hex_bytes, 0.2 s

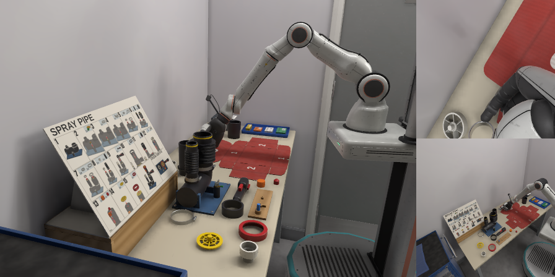R -73 521 1402, -59 38 -71, -24 76 61, 24, tips 21 34 176, 22 94 178, 10 64 89, -14 61 80, -31 60 72. Base. Camera 586, 0 32 95, 100 -1 0

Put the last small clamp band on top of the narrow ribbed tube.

7857AC7BB7FC997AEFEEE800800800800800800800800800800800800800800800800800800
